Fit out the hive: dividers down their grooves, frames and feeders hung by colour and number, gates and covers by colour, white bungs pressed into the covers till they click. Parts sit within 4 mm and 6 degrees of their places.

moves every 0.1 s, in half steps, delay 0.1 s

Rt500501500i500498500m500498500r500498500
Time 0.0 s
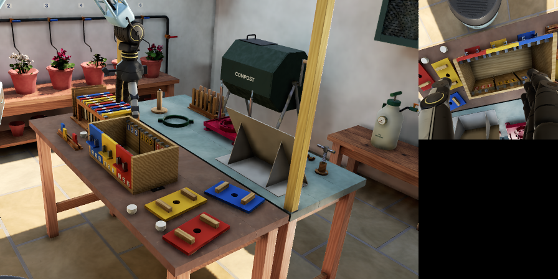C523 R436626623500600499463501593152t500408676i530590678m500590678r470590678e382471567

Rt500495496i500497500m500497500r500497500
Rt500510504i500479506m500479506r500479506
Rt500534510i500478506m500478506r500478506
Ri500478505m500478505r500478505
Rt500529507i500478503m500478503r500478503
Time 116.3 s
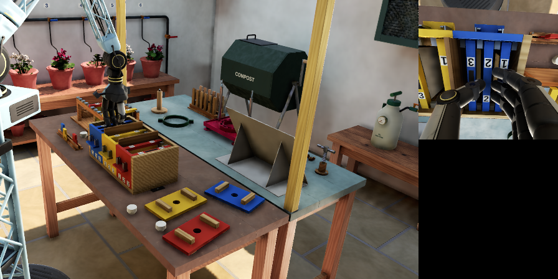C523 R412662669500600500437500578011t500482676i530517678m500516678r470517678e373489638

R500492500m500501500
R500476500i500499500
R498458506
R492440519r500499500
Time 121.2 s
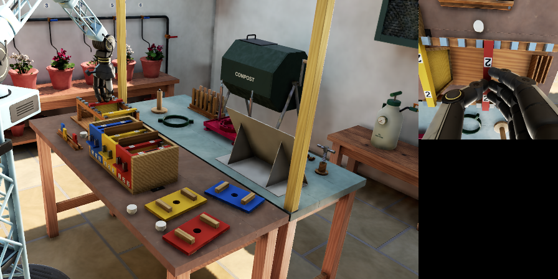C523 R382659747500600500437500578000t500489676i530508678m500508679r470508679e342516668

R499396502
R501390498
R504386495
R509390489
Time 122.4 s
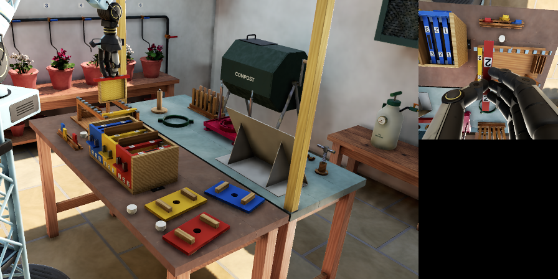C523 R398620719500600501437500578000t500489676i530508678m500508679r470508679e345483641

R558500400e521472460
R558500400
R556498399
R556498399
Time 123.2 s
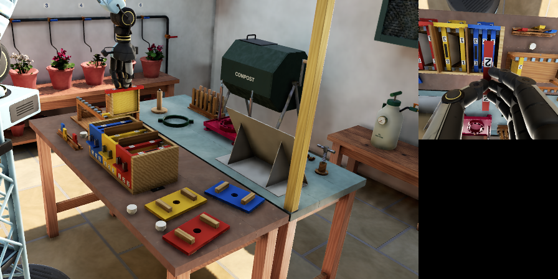C523 R421620677500600501437500578000t500489676i530508678m500508679r470508679e357472622

R558498400e524488466
R558500400
R556500402
R558500400
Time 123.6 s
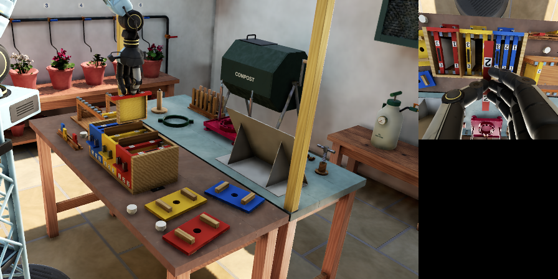C523 R431620658500600501437499578000t500489676i530508678m500508679r470508679e363469614

R556500399
R556500399
R555504401
R553516407
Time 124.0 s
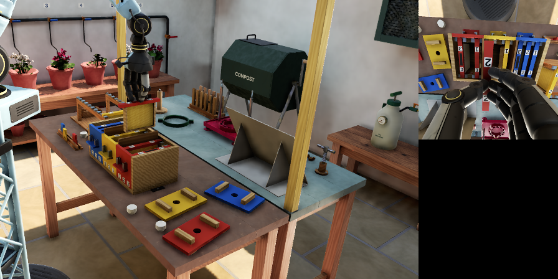C523 R443620635500600501437499578000t500489676i530508678m500508679r470508679e370467606

R539550431e551522507
R523580457
R509588482
R504576495
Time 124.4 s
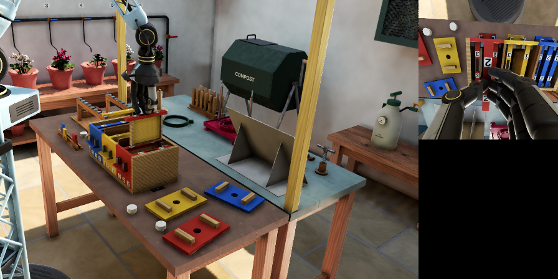C523 R451627620499600501437499578000t500489676i530508678m500508679r470508679e381471605

R498572499
R497576500
R500574500
R500562500
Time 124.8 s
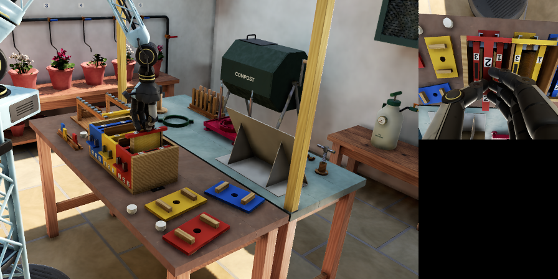C523 R452646619500600500437500578000t500489676i530508678m500508679r470508679e392479610

R498536499
hold
hold
hold
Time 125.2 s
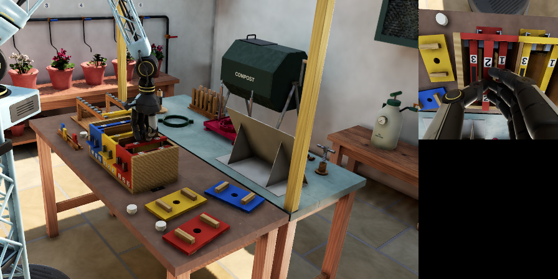C523 R452655619500600500437500578000t500489676i530508678m500508679r470508679e398484611

R500500500
R500504500
R500508500
R500512500
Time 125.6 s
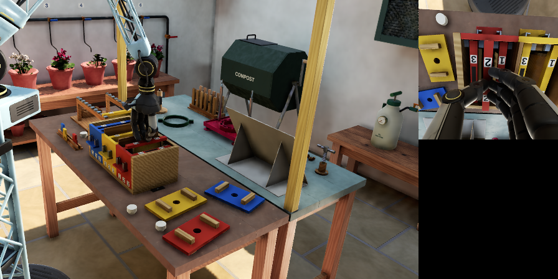C523 R452655619500600500437500578000t500489676i530508678m500508679r470508679e399484611

R500512500
R500512500
R500512500
R500512500e503510510
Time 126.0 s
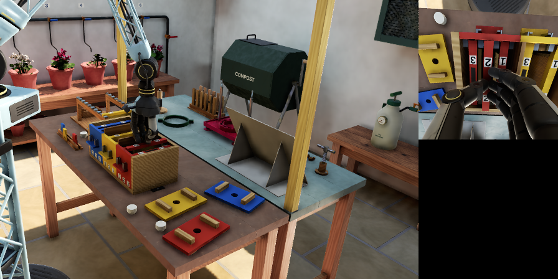C523 R452658619500600500437500578000t500489676i530508678m500508679r470508679e400486611

R500510500e503508510
R499510502e505508507
R500510500e509506502
R500512500e509508502
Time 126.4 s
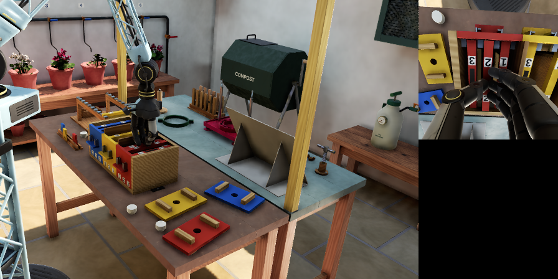C523 R452660619500600500437500578000t500489676i530508678m500508679r470508679e401488613

R500510500e507506501
Re504504501
R500500500
hold
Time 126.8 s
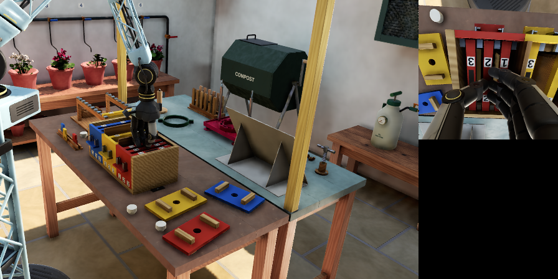C523 R452662619500600500437500578000t500489676i530508678m500508679r470508678e403489613

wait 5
Rt500529482i500485492m500484492r500484492
Rt500514491i500495496m500494496r500494496
Rt500497498i500505499m500505499r500505499
Rt500491500i500508500m500508500r500508500
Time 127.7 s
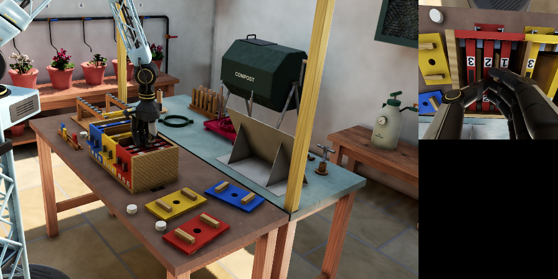C523 R452662619500600500437500578000t500490675i530509678m500509678r470509678e403489613

Rt500490501i500509501r500509500
Rt500493501i500505501r500506500
Rm500502500r500502500
hold
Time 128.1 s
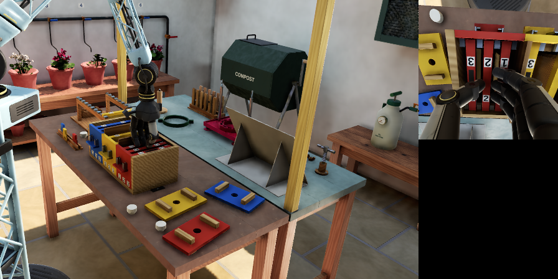C523 R452662619500600500437500578011t500481676i530517678m500516678r470517678e403489613

R500488500
R500472500
R495452509
R487438523
